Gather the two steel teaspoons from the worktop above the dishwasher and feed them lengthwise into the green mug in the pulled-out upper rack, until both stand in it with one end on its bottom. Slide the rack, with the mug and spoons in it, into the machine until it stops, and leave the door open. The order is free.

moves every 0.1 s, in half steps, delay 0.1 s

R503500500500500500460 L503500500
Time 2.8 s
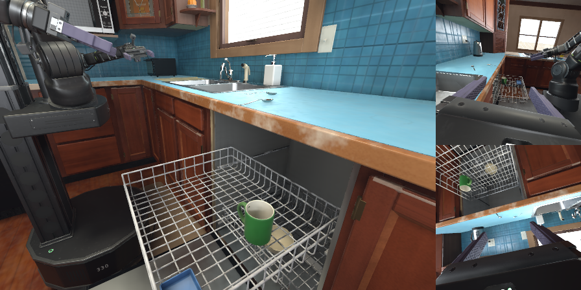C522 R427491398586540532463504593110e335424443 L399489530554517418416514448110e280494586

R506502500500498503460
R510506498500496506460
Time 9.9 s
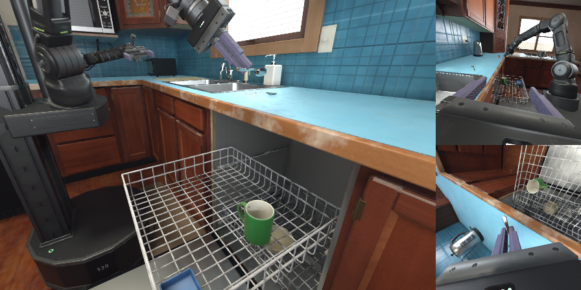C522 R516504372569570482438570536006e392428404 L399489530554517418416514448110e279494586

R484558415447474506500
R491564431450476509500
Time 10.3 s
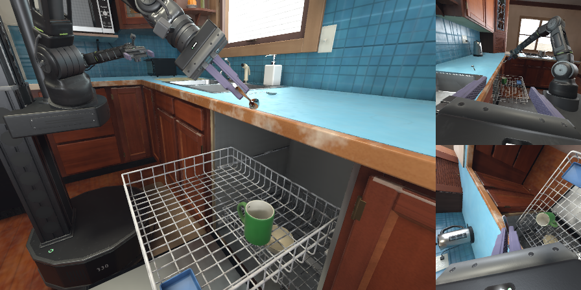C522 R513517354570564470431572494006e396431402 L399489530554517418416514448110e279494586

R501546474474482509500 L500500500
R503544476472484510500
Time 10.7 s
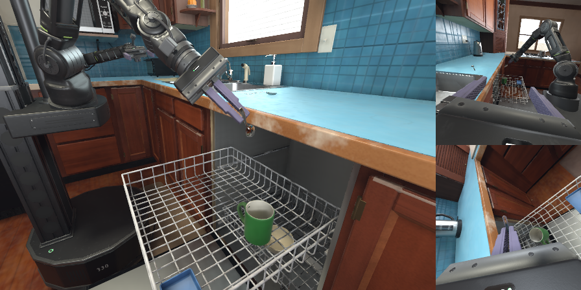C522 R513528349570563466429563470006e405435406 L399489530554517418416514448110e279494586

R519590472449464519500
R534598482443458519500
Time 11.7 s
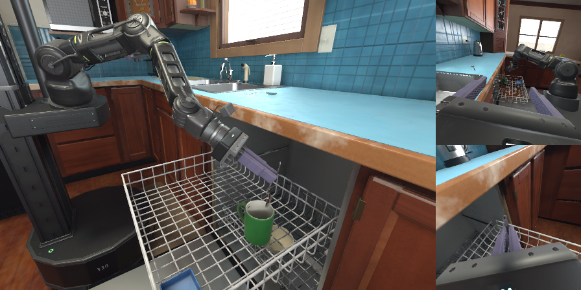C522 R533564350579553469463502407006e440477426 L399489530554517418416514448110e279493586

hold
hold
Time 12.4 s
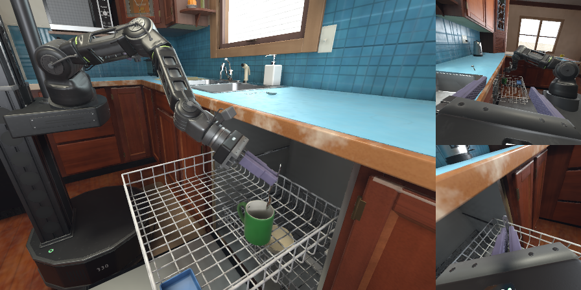C522 R533566351580552470464500407006e440480427 L399489530554517418416514448110e279494586

R492568509
R489570506
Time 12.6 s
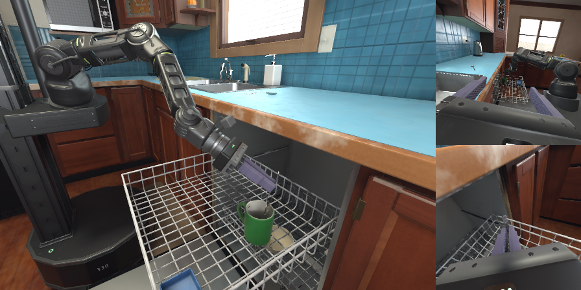C522 R533573352579553470465500406006e441484426 L399489530554517418416514448110e279494586

R490562505502500501500e502548504
R492550503
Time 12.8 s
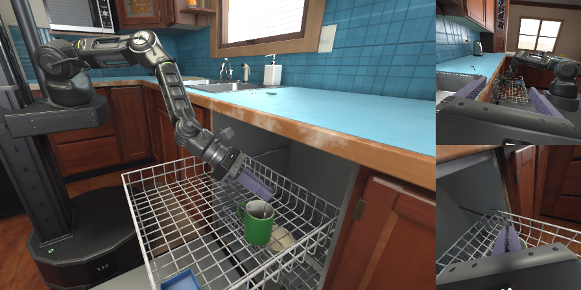C522 R532580353579554470465500406006e441490426 L399489530554517418416514448110e279494586

R495536503
R496524502
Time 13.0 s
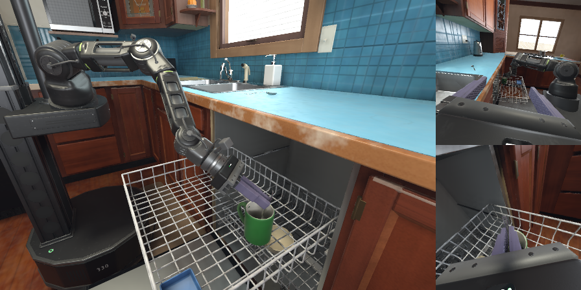C522 R531587353579554471465500406006e442496426 L399489530554517418416514448110e279494586

R497514503
R497508500499500502500
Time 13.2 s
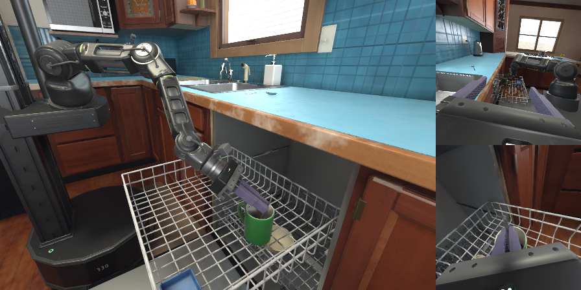C522 R531589353579554471465501406006e442497426 L399489530554517418416514448110e280494586

hold
hold
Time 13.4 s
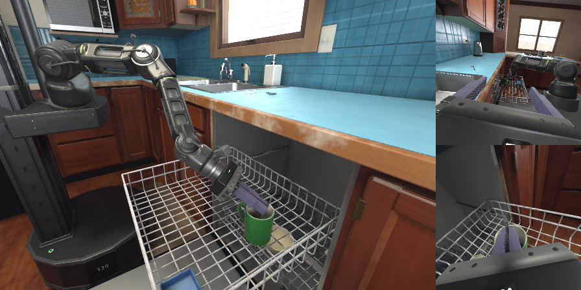C522 R531590353579554471465500406006e442498426 L399489530554517418416514448110e280494586

R498500499500500500514
hold
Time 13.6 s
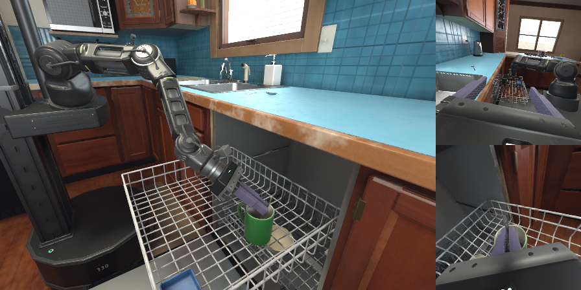C522 R531590353579554471465500406006e442498426 L399489530554517418416514448110e279494586

hold
hold
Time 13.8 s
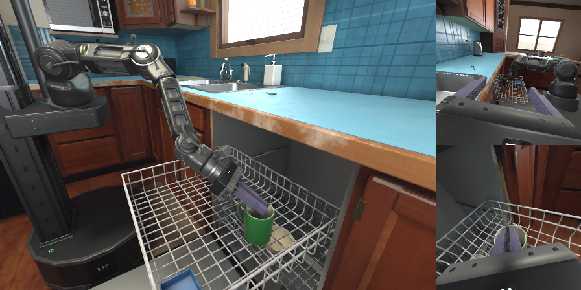C522 R531590353579555471465500406012e442498426 L399489530554517418416514448110e280494586

hold
hold
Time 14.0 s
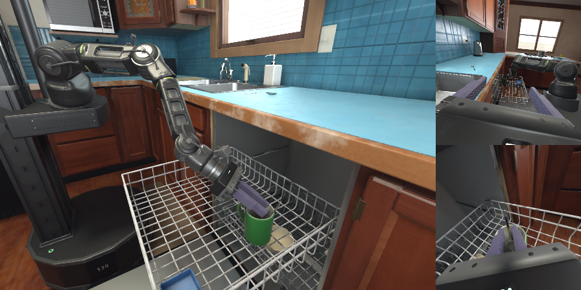C522 R531590353578555471465500406020e442498426 L399489530554517418416514448110e280494586

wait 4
R500498503
hold
hold
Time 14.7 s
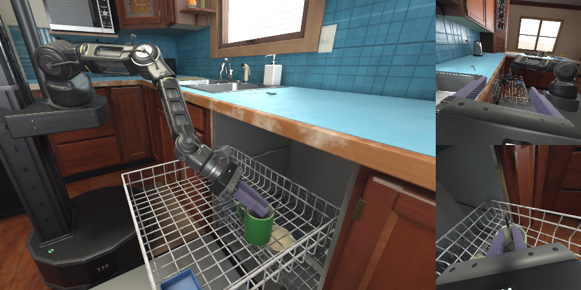C522 R531590353578555471465500406020e442498426 L399489530554517418416514448110e280494586

hold
R496496499499502502515
R492492501497504503500
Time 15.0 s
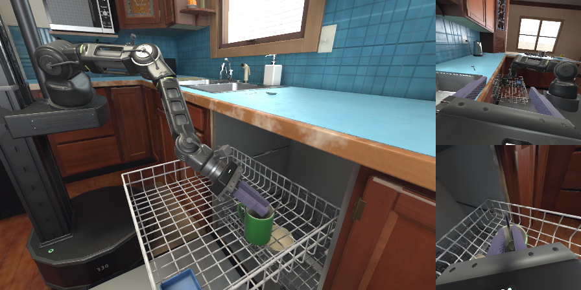C522 R531590353578555471465500406020e442498426 L399489530554517418416514448110e280494586

R486482501496504505500
R479472503495504506500
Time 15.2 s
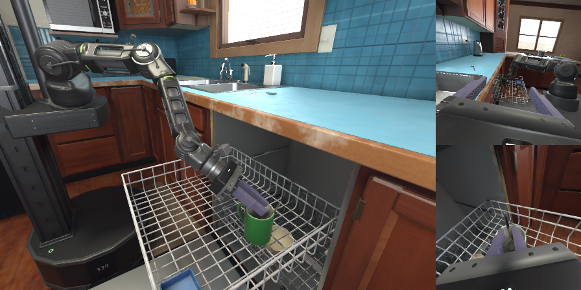C522 R530590353577555469464499407020e442496427 L399489530554517418416514448110e280494586

R466452502491504511500
R455434506486504517500e493432550
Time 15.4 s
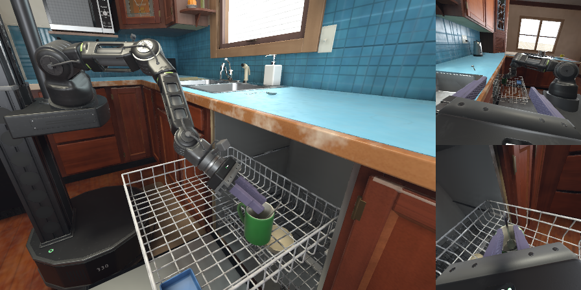C522 R528587354576556467462496407032e442493430 L399489530554517418416514448110e280494586

R447418512480500520500
R446406519479496521500
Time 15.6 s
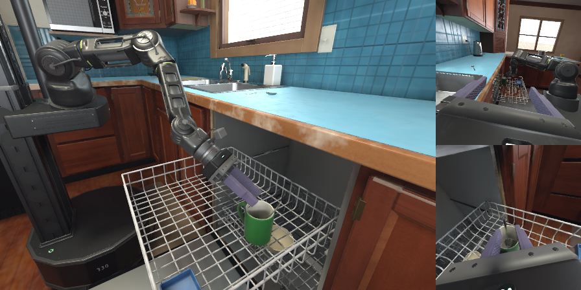C522 R523580354572559463461489408035e441485435 L399489530554517418416514448110e280494586

R451402526480492523500
R457402534483488522500
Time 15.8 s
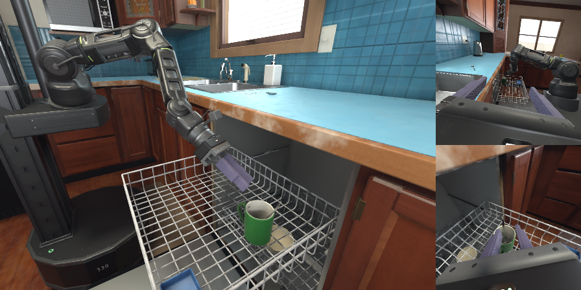C522 R516567357567562459465477409035e436469443 L399489530554517418416514448110e280494586

R466402542487484521500e443388517
R473406549489478519500e433390497
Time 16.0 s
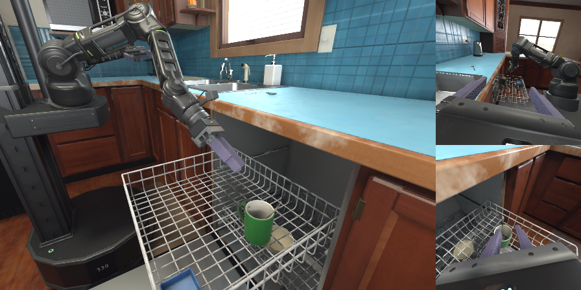C522 R512559360565564458470470409035e433463445 L399489530554517417416514448110e280494586

R479414554490472518500e423390473
R487420558494468516500e416394445
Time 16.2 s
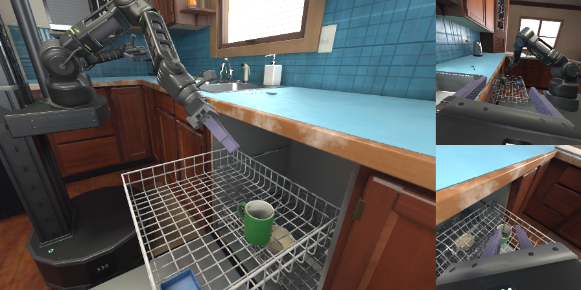C522 R509549365563566460480465409035e426451445 L399489530554517417416514448110e280494586

R493436550495470512500e423416433
R499454544498474509500e433440425
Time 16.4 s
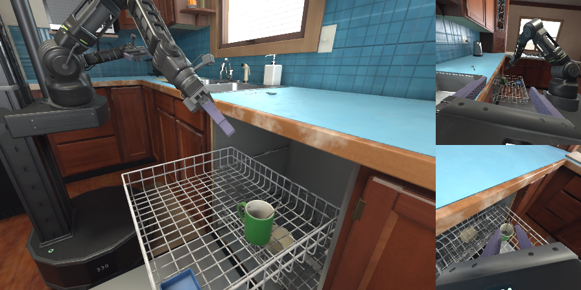C522 R507540372564569466493461408035e417439440 L399489530554517417416514448110e280494586

R503462540498476506500
R503458542496472505500e455470466
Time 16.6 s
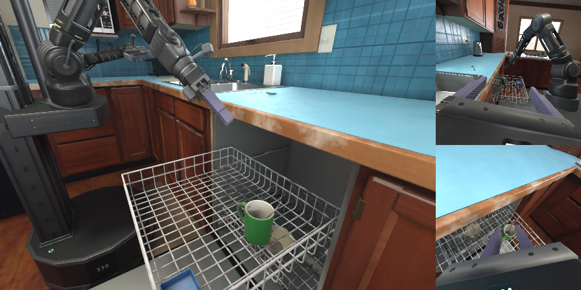C522 R507535377564571472504460408035e410433433 L399489530554517417416514448110e280494586

R505452561491460508500e470480519
R507448578481448513500e478488550
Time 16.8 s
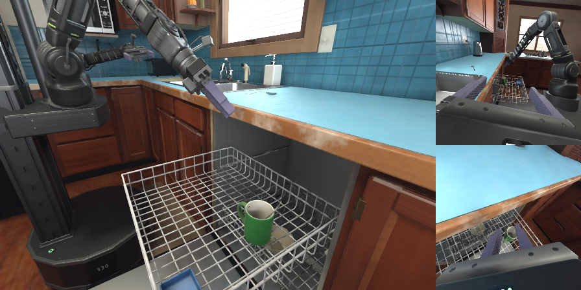C522 R508530381566572477514459410035e405429428 L399489530554517417416514448110e280494586

R508450584474442514500e483492556
R511456584468440515500e488498553
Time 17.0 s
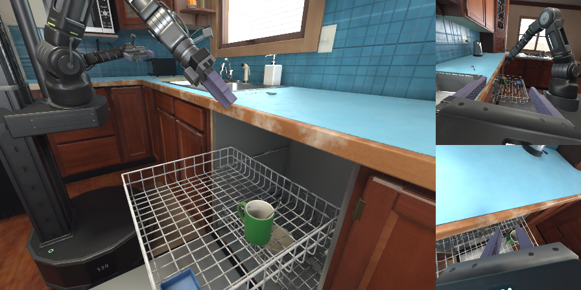C522 R509523392566574487537453420035e401427437 L399489530554517418416514448110e280494586

R515462583464438514500e492502549
R518468585461438514500e497506546
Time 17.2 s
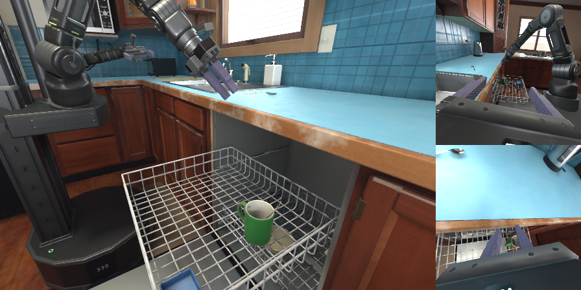C522 R510519401564576493557446438035e400427442 L399489530554517418416514448110e280494586

R521472585460438513500
R521476585457438513500
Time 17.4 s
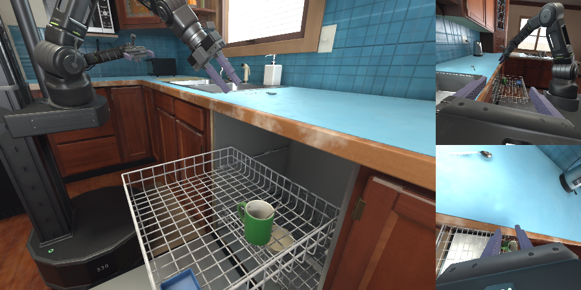C522 R511516408562578495568443455035e400428444 L399489530554517418416514448110e280494586

R521480585457438513500
R524484588458438511500
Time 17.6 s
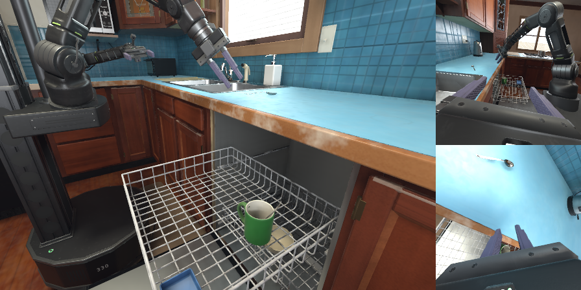C522 R514513417559580497579441482035e400429449 L399489530554517418416514448110e279494586

R526486586458440511500
R527488587458440511500
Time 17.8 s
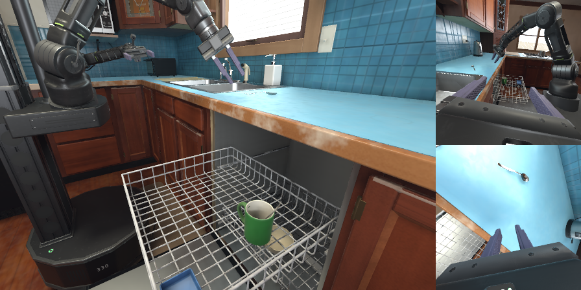C522 R517511427556583497582444511035e401431454 L399489530554517418416514448110e279494586

R529492589458440511500e523538549
R531496589458440511500e526544549
